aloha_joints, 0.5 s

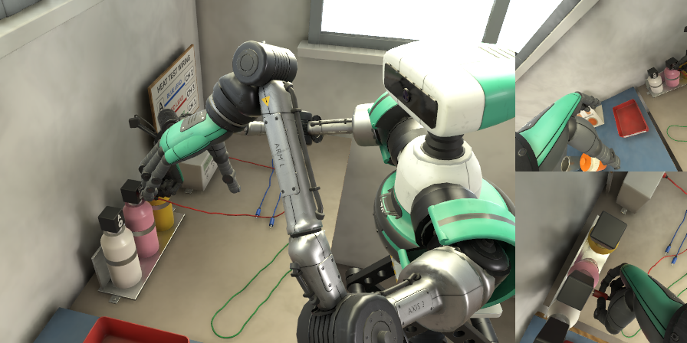R joints 72 24 -46 59 58 -92 133, 669 -169 206, 35 67 -65, -17 -64 -75, 0, tips 16 35 106, 20 56 108, 6 45 63, -10 43 56, -22 42 51. L joints 111 44 -50 96 76 -116 44, 460 204 569, 0 0 -100, -100 0 0, 96, tips 15 12 123, 21 -106 124, 4 -106 125, -13 -107 122, -28 -104 102. Torso joints 274. Base. Camera 338 723 989, 4 -80 -60, -100 -5 0
[1.944, 0.764, -0.880, 1.676, 1.333, -2.016, 0.768, 1.00, 0.015, 0.012, 0.123, 0.021, -0.106, 0.124, 0.004, -0.106, 0.125, -0.013, -0.107, 0.122, -0.028, -0.104, 0.102, 1.252, 0.423, -0.802, 1.027, 1.004, -1.609, 2.319, 0.00, 0.016, 0.035, 0.106, 0.020, 0.056, 0.108, 0.006, 0.045, 0.063, -0.010, 0.043, 0.056, -0.022, 0.042, 0.051, 0.274, 0.000, 0.000, 0.000]

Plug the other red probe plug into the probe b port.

[1.942, 0.761, -0.884, 1.668, 1.329, -2.012, 0.763, 1.00, 0.015, 0.012, 0.123, 0.021, -0.106, 0.124, 0.004, -0.106, 0.125, -0.013, -0.107, 0.122, -0.028, -0.104, 0.102, 1.314, 0.360, -0.814, 0.876, 0.986, -1.578, 2.257, 0.00, 0.019, 0.052, 0.096, 0.023, 0.037, 0.096, 0.006, 0.045, 0.062, -0.010, 0.043, 0.056, -0.021, 0.041, 0.052, 0.274, 0.000, 0.000, 0.000]
